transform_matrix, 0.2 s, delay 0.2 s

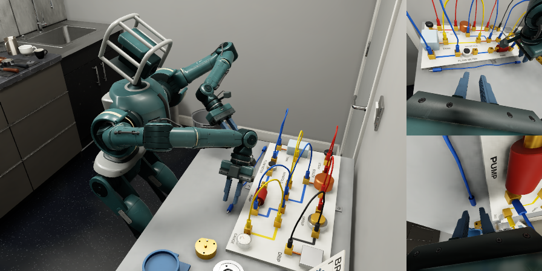R 513 -266 47, -5 -56 -82, 100 -9 0, 24. L 436 23 114, 74 -36 -58, -43 -90 0, 24. Base. Camera 747 -1079 844, -31 78 -54, 93 36 -2
right matrix: 0.070 0.996 -0.051 0.513 0.822 -0.087 -0.563 -0.266 -0.566 -0.003 -0.825 0.047; gripper: 0.024
left matrix: 0.521 -0.434 0.735 0.436 -0.249 -0.901 -0.355 0.023 0.817 0.002 -0.577 0.114; gripper: 0.024
base: 0.000 0.000 0.000

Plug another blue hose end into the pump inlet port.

right matrix: 0.064 0.997 -0.044 0.514 0.822 -0.078 -0.564 -0.262 -0.566 -0.001 -0.824 0.024
left matrix: 0.520 -0.434 0.736 0.436 -0.249 -0.901 -0.356 0.023 0.817 0.002 -0.576 0.114
